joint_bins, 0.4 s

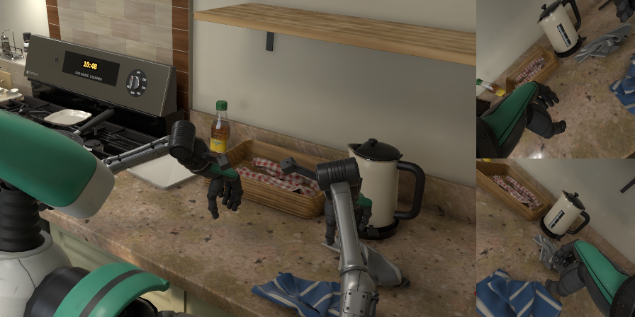R joints 107 73 -74 104 -101 75 -149, 561 -326 1071, 6 4 -100, 100 2 6, 41, tips 15 19 125, 21 75 126, 4 75 125, -12 75 122, -28 78 109. L joints 91 13 -60 94 49 -98 56, 542 -61 1041, -1 -5 -100, -98 19 0, 40, tips 15 -19 124, 21 -75 125, 4 -75 125, -13 -76 122, -27 -77 109. Torso joints 201. Base. Camera -308 -611 1638, 78 47 -42, 54 -84 4

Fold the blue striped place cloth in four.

109 182 125 179 125 82 122 112 128 128 128 128 129 128 128 128 128 128 128 128 128 128 128 128 128 128 128 128 128 128 106 128 128 128 128 128 128 128 128 128 128 128 128 128 128 128 128 128 128 128
